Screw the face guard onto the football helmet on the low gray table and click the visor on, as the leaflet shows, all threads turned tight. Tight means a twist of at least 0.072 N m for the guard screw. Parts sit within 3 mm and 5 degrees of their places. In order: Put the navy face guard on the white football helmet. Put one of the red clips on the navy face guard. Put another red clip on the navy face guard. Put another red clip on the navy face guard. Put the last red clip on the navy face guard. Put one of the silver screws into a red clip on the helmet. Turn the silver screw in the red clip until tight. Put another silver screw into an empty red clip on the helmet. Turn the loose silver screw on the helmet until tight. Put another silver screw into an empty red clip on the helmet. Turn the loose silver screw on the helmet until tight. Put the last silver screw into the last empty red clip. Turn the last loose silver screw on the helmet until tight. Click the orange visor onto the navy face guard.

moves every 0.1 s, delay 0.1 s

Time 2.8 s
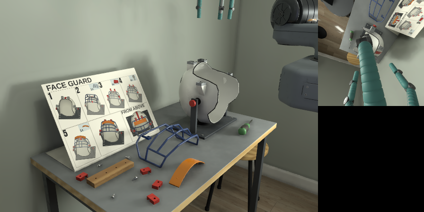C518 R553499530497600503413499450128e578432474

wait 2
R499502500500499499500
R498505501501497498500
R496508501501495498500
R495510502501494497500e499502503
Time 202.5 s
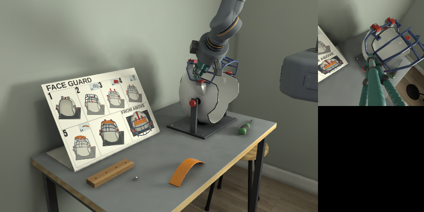C518 R535550514485564575556443560011e568449455

R500502500
R500502500
R500502500
R500503500
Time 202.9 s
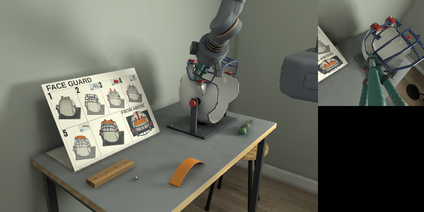C518 R535551514485564575556443560011e567450455

R500500500
hold
hold
hold
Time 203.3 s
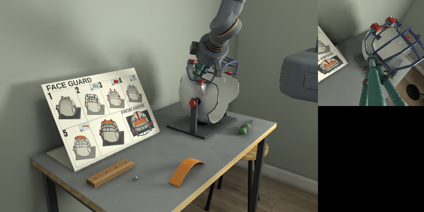C518 R535551514485564575556443560011e568449455

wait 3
R500501499
hold
R500502499
hold
R500502499
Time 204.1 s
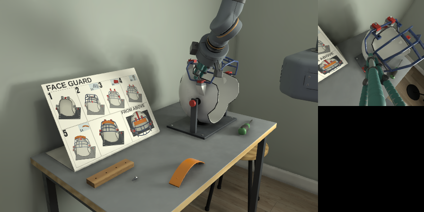C518 R535551514485564575556443560011e567450454

hold
R500501499
R500501498
hold
R501501499
hold
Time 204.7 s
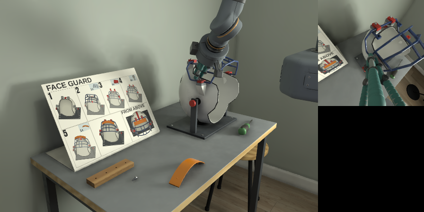C518 R535551514485564575556443560011e567450454

R501501499
hold
R500501499
hold
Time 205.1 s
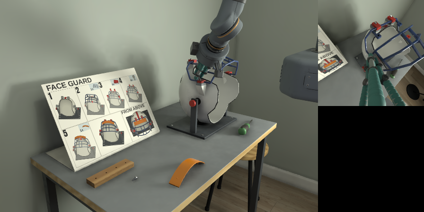C518 R535551513485564575556443560011e567450454

R500501500
R500501500
R500501500
hold
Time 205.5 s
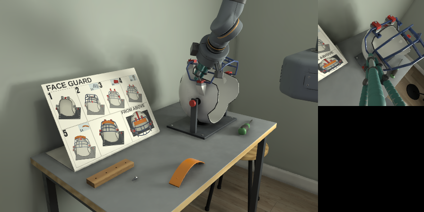C518 R535552513485564575556443560011e567450454

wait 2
R500501500
R500502500
R500502500
hold
R500502499
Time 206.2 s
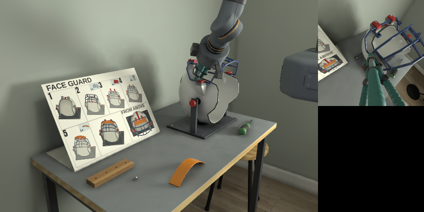C518 R535552513485564575556443560011e567450454

hold
R501502499
R501501498
hold
R501502498
R501501497
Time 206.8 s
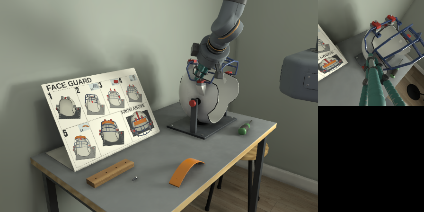C518 R535552513485564575556443560011e567450453

hold
R502502496
hold
R502501496
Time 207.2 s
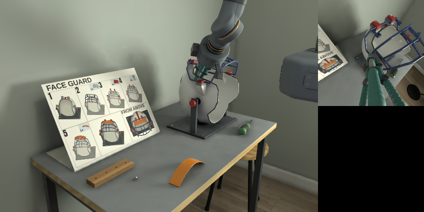C518 R535552513485563576557443559011e567450453

hold
hold
hold
R501501499
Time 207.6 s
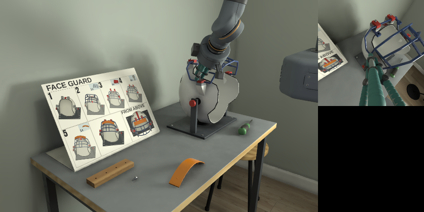C518 R536552512485564575556443560011e567450453

hold
hold
R500501500
R499500501500500500510
R499500501500500500508
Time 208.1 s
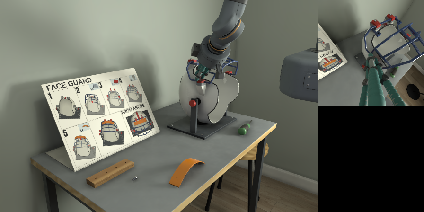C518 R536552512485564575556443560012e567450453

hold
hold
hold
R500499500
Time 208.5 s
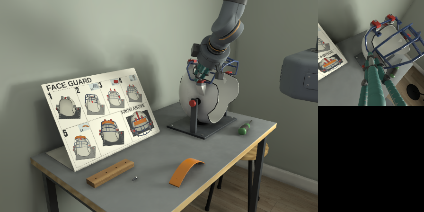C518 R535552512485564575556443560019e567450453

R500497499
R501493497499498498500
R501490495499496494500
R501489494498490486500
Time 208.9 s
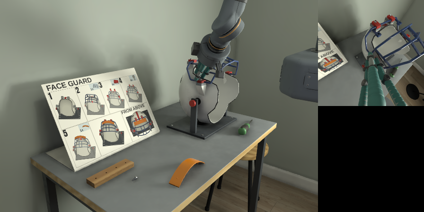C518 R536550511485565575554442561019e568447452

R501490494497482478500
R501491495496476472500
R501491496495473469500
R500492496493471469500
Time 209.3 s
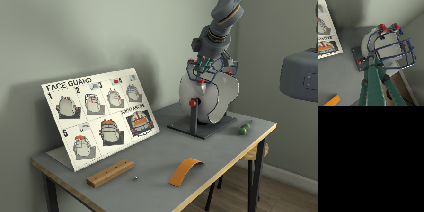C518 R536546509489573567511434574019e569437455

R500493495492469470500
R501494496492468472500
R501495498492469474500
R501498501492469477500
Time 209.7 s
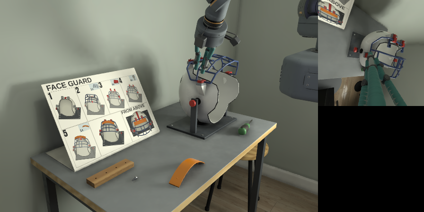C518 R537543507495584554450451571019e569429459

R500502502492469479500
R501504504491469480500
R500504504491469481500
R500505504491469483500
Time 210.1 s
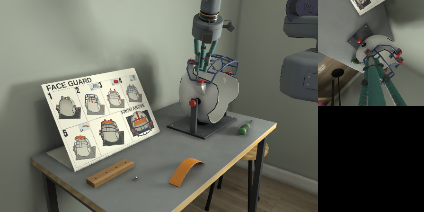C518 R537544508500591541412481543019e565428463

R501506504490468484500
R501506504490468485500
R500507504489466486500
R500507504488464487500
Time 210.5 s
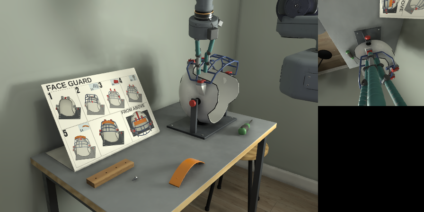C518 R537546509507596528400507498019e561430468

R500507505488465489500
R501507505489469492500
R501505503492478495500
R500503501497488497500
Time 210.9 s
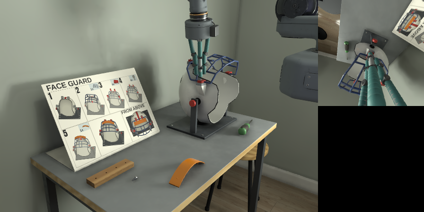C518 R537549511511598514415517451019e559434475

R500501500499495499500
hold
hold
hold
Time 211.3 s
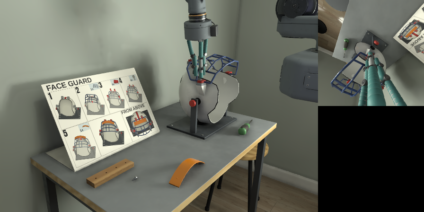C518 R537550511512598513419517444019e559435475

hold
R500500500501500500496
R500501501
R501504501
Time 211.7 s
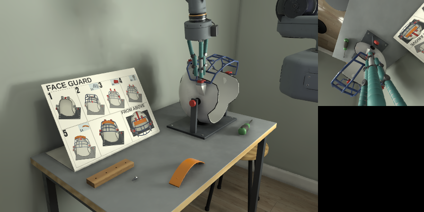C518 R537550511511598514419517445016e559435475

R501507501
R501509502
R501506502
R501503501
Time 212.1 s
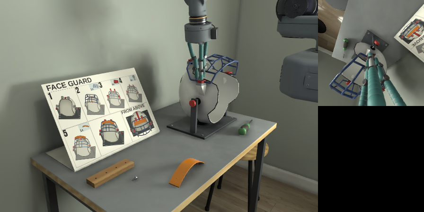C518 R538553512512598514419518445015e558436476

hold
hold
hold
R500501500
R500503500499500500500
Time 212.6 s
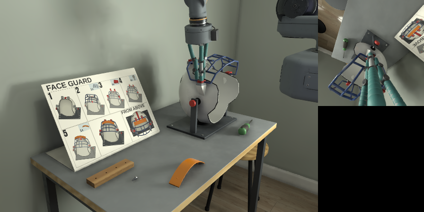C518 R538553512511598514419517445015e558436477

R500505500
R500505501
R500500500
hold
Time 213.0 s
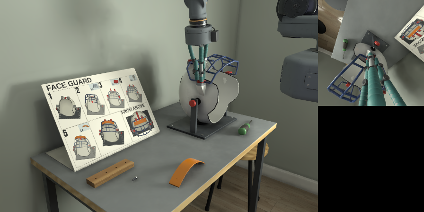C518 R538554512511598513418517445015e558437477

hold
hold
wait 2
R500500502498500502492
R501500502496503504500
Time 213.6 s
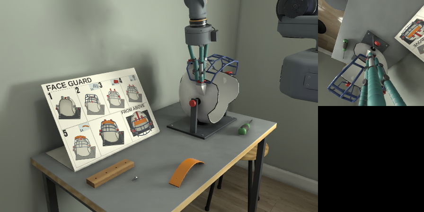C518 R538554511511599513419517444015e558437478

R501500502499518505500
R501500502502535504500
R500500502504548504500
R500499502505556505497
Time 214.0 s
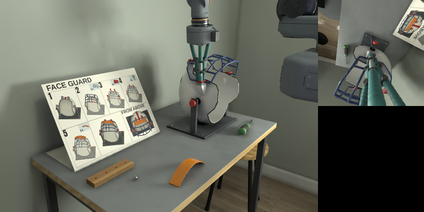C518 R538554512508599509403510476008e559437479

R501499502505559506500
R501499502505559506500
R501499502505560505500
R501499502505560505500
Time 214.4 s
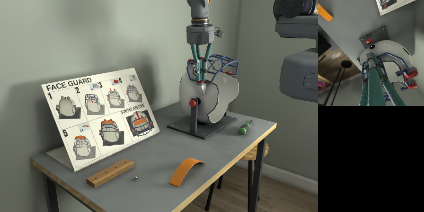C518 R538554512508599509420501560008e558436478

R501499502505559505500
R501499502505559505500
R501499502505560505500
R501499502506560506500
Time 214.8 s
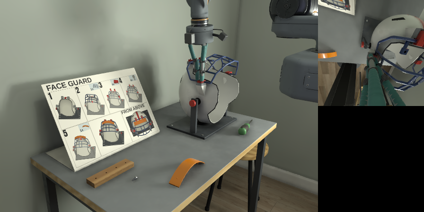C518 R538554512508599509496492600008e556436478

R501499502506559506500
R501499502505559505500
R501499502505560505500
R501499502505559505500
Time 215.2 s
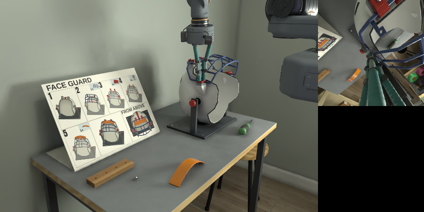C518 R538554512508599509575488565008e555436477

R501499502506559506500
R501499502506560506500
R501499502505560505500
R501499502505559505500
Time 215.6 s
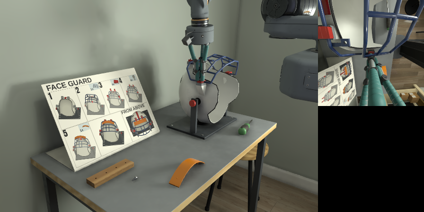C518 R538554512508599509598494481008e553436476

R501499502506559505500
R501499502506559505500
R501499502505559506500
R501499502505559506500
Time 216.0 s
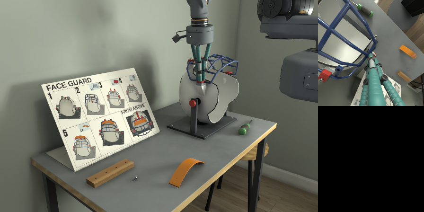C518 R538554512508599509547504412008e552436474

R501499502505555505500
R501499502505547504500
R501499502503529502500
hold
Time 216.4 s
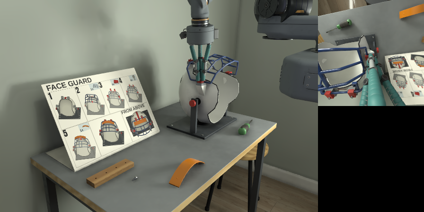C518 R538554512508599509474511404008e551437472

R501499502501502500500
hold
hold
R500499501499481498504
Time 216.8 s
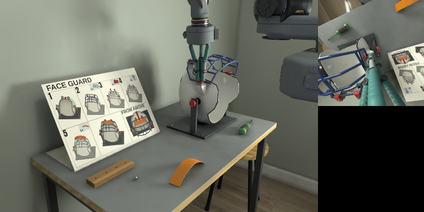C518 R538554512508599509470511405008e551437472

R500499501498462496500
R500499501497451495500
R499500499496447495500
R499500499496447495500
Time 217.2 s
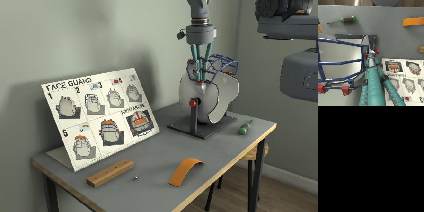C518 R538554512508599510526507404012e551436473

R500500500495446495500
R501500500495446495500
R500500500495446495500
R500500500496446495500
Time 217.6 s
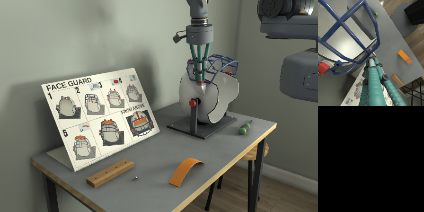C518 R538554512509599509593496463012e552436475

R500500500496446495500
R500500500495446495500
R500500500495446495500
R500500500495446496500
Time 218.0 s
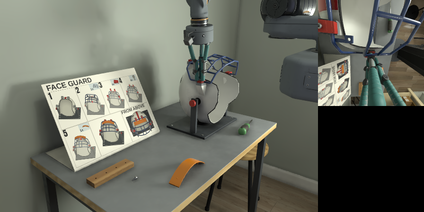C518 R538554512509599510594489533012e554435476

R500500499495447495500
R500500500496446495500
R500500500496445495500
R500500500496446495500
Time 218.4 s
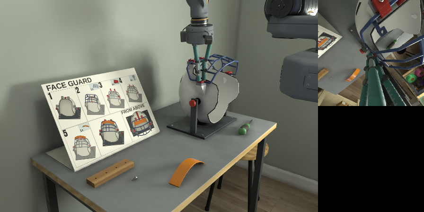C518 R538554512508599510539488591012e556435477

R500500500495446495500
R500500500495446495500
R500500500496446495500
R500500500496446495500
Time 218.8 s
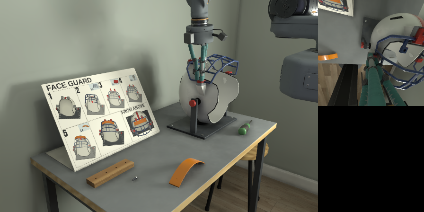C518 R538554512508599509459495591012e557436477

R500500500496446495500
R500500500495446495500
R500500500495447495500
R500500500496448495500
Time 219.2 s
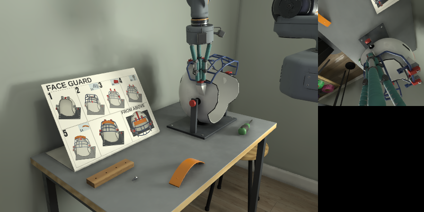C518 R538554512508599509406505533012e558436478

R500500500497456496495
R500500500499490499500
R500500500502526503500
R499500500504545504500
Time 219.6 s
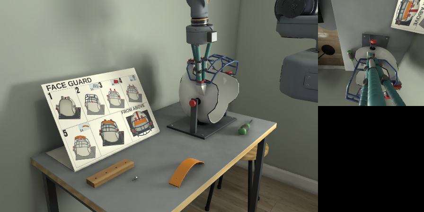C518 R538554512508599509400509497009e559436478

R499500500504552505500
R499500500504555505497
R499500500504554505500
R499500500504554505500
